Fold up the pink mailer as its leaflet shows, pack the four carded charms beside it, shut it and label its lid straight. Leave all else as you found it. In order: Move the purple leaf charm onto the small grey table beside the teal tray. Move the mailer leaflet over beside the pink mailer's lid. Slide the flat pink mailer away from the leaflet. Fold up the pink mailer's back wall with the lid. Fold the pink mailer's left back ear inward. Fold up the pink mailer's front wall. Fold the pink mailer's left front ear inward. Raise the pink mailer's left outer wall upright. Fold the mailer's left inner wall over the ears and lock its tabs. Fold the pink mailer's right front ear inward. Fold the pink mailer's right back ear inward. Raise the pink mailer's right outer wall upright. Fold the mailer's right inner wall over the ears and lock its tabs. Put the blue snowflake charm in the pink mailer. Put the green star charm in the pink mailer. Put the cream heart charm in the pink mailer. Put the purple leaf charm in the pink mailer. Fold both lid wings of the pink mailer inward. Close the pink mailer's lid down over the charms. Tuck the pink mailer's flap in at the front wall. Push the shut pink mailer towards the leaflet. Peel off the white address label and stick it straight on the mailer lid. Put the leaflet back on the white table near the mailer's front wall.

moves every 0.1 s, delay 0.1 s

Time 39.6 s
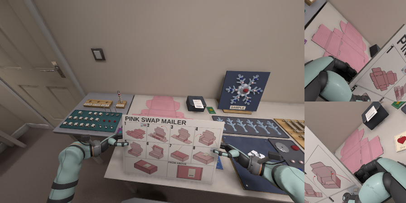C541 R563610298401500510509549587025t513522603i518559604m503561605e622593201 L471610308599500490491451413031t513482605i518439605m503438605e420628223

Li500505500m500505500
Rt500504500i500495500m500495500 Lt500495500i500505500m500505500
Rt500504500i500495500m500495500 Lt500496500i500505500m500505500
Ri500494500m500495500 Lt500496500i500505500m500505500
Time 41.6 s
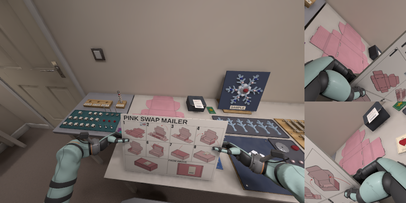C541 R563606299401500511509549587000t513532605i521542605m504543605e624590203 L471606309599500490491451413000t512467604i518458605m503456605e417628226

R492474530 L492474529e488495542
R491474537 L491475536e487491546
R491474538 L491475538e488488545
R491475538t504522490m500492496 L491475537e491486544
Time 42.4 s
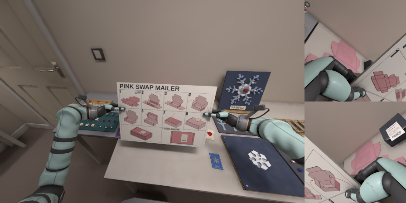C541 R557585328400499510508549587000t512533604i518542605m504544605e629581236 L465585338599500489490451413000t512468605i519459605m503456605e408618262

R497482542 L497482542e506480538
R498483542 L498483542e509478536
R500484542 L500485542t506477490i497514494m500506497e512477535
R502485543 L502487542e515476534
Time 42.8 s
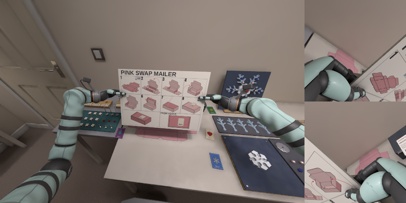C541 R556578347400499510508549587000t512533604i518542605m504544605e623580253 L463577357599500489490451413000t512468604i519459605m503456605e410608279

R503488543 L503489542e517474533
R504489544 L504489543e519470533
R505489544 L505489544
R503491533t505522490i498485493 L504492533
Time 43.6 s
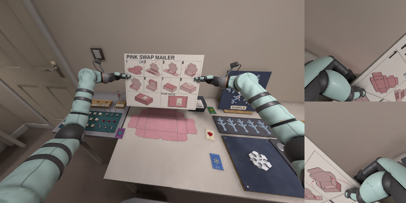C542 R558570375401500510509549587000t513533604i519542605m504544605e607575277 L466570384599500489490451413000t512468605i519458605m503456605e421589299

hold
L500500500
R500500499 L500500500
L500499499
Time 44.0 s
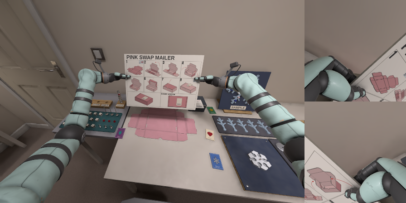C541 R558571375401500510509549587000t513533604i519542605m504544605e607575277 L466571385599500490491451413000t512468605i519458605m503456605e421589299

hold
hold
Lt506476489
Rt506522490 L499499499
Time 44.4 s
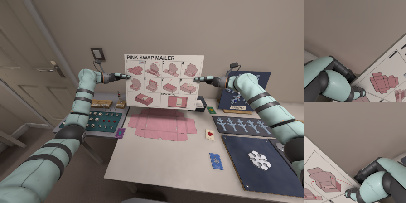C541 R559571375401500510509549587000t513533604i519542605m504544605e607575277 L466571385599500490491451413000t512468605i519458605m503456605e421589300

R500503499e496507504 L499504499e498502502
R500512500e496518505 L500511499e492511502
R500520500499500500500e499526506 L500519500e489519503
R499525500e500530505 L499525501499500500500e489524503
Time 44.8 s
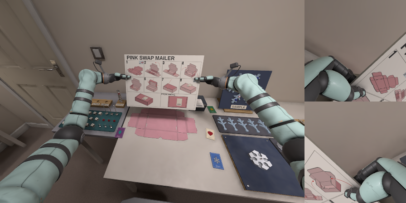C542 R559572375401500510509549587000t513533604i519542605m504544605e607577277 L466572384599500490491451413000t512467605i519458605m503456605e419589299

R500525500e501530504 L499525500e489525503
R500521498e503528504 L499522499e490524503
R500518497e504525504 L500518498e491523504
R500517498e503525505 L500517497e491522504
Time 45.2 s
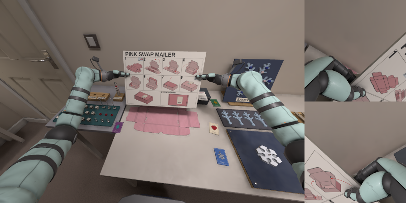C545 R558572369401500510509550586000t513533604i519542605m504544605e608579271 L465572379599500490491450414000t512467605i519458605m503456605e413589293

R500516498e503524506 L499517498e491522504
R499516498e504523505 L499516499e490521505
R500516498e505524505 L500515498e489520505
R500514498e506523505 L500514497501500500500e487519505
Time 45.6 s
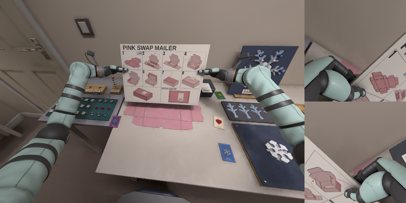C548 R557569363401500510509550586000t513533604i519542605m504544605e610578266 L464570372599500490491450414000t512467605i519458605m503456605e407587288

R500508497e507520506 L499508497t507476489e486516506
R500500496501499500500e505511505 L499500496e488506505
R500495497 L500495497e495498502
R500494497501500500500 Le501496501
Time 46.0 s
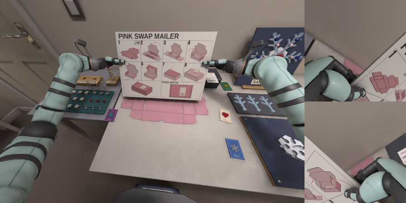C551 R556563355400500510509549587000t513533604i519542605m504544605e613574260 L463563365600500490492451413000t513468605i519458605m503456605e400582282

R500499497
hold
R500501501
R501502513 L501502512
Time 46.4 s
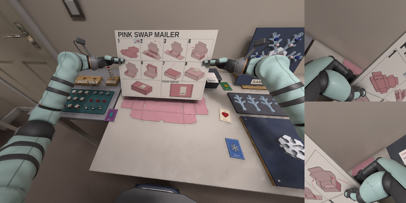C550 R556562356400500510509548587000t513533604i519542605m504544605e613574261 L464562365600500490491451413000t513468605i519458605m503456605e399581283

R503504529 L503504529501500500500
R505506537i497484492 L504507538
R505508537 L504508538
R503511525 L503511525
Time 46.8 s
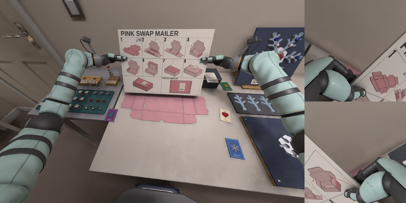C551 R558565369400500509508549587000t513533604i518542605m504544605e602572273 L465565378599500489491452413000t513468605i519458605m503456605e411576292

R501514510 L501514509
R500511501 L500511501
R499507498 L499507499
R500506498 L500506498
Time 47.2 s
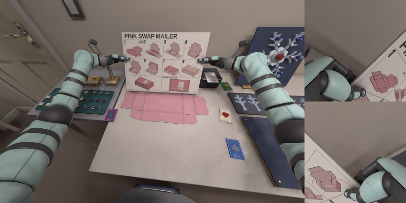C551 R558570374400500509508549587000t513533604i518542605m504544605e599573275 L465570383599500490491452413000t513468605i519458605m503457605e415575293

R500506499 L500506498
R500503499 L500503498
hold
L500500499
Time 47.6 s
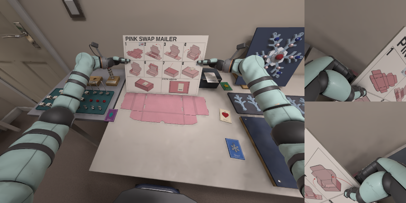C550 R558572374400500510508548587000t514533605i518542605m504543605e598574275 L465573383600500490491452413000t514468605i519458605m503457604e415577293

hold
Rt504520491i498486493m500495497 Lt505477490i498513494m501504498
R500500499t502509497i499494498m500498499 L500500499t502489496i499506497m501502499
Rt500499500i500501500m500501500 Lt500501500i501500500m500499500
Lt500501500i502499501
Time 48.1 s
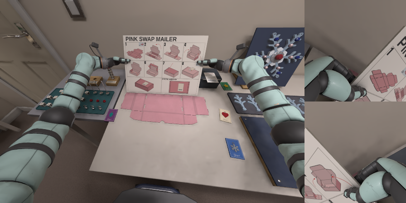C550 R558573374400500510509548587000t515532605i518543606m504543605e598574275 L466573383600500490491452413000t514468605i517458606m503457605e415577294

Rt500499500i500504501m500502500 Lt500501500i501498501m499498500
Rt500499500i500504500m500503500 Lt500501500i500498501m499497500
Rt500498499i500506500m500504500 Lt500503499i500496500m500496500
Rt499491499i500513499m500510500 Lt499508499i499489500m500490500
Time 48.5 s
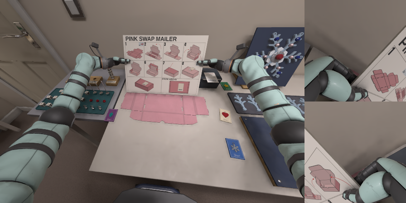C551 R558573374400500510509549587003t515529605i518544606m504545605e598574275 L465573383600500490491452413003t515471605i519456606m503455604e415577293

Rt498485499i500517499m500514500 Lt498515499i499484500m501486501
Rt498483500i500518500m500515501 Lt499517500i499480499m501483501
Rt499482500i500519500m500518500 Lt499518500i500479499m501481501
Rt500482500i500519500m500520500 Lt500517500i500480499m500481500
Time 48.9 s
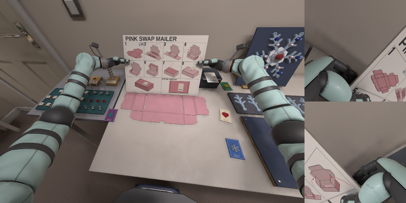C551 R558573374400500510509549587029t513517604i518559605m504558605e598574275 L465573383600500490491452413028t513483604i518443606m503442605e415577293

Rt500482500i500520500m500520500 Lt500517500i500481499m500480500
Rt500483499i500516500m500520500 Lt500517499i500485500m500481500
Ri500510499m500514499 Lt500512498i500489499m500486499
Ri500507498m500509499 Li500492498m500492499
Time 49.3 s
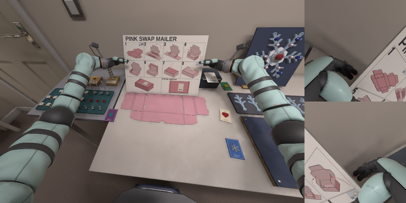C551 R558573374400500510509549587073t513496605i518582606m504581606e598574275 L465573383600500490491452413072t513504605i518419606m503419606e415577293

hold
Rt500499500
Lt501501500
hold
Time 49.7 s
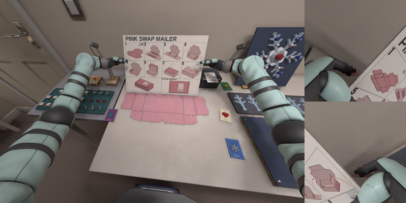C551 R558573374400500510509549587080t513490603i518585605m504590605e598574275 L465573383600500490491452413081t513510603i518414605m503411605e415577293

hold
Lt499500500
hold
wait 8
R504494499500503497500 L496494500500496503500
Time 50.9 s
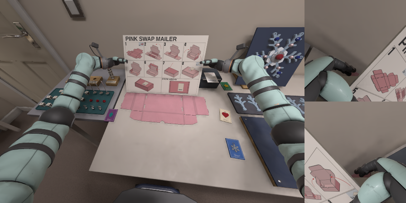C551 R558573374400500510509549587080t513490603i518586605m504590605e598574275 L465573383600500490491452413081t512511603i518414605m503411605e415577293

R509488500500508494500 L491488502501492507500i500497499
R514483500500512491500 L487483502502489509500
R517482500500513489500 L484482503502487510500
R518484497500511488500 L481484501503488511500
